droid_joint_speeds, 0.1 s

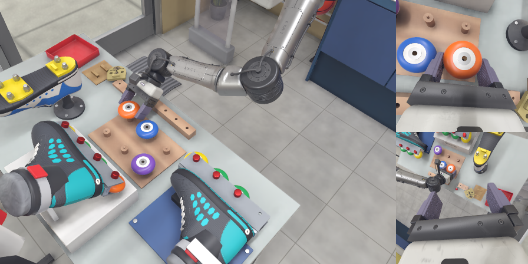R joints 68 50 -38 127 -104 88 33, 485 -192 392, 54 43 -72, 56 -82 -7, 94. L joints 66 20 -98 96 13 -74 -87, 583 30 45, 77 -1 -64, -1 -100 0, 69. Torso joints 382. Camera 988 645 865, -47 -39 -79, -69 72 6

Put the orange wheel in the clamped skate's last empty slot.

[0.00, -0.01, 0.00, 0.01, -0.01, 0.00, 0.02, 0.00, 0.11, 0.39, 0.04, 0.52, 0.08, -0.14, -0.04, 0.37, 0.000]
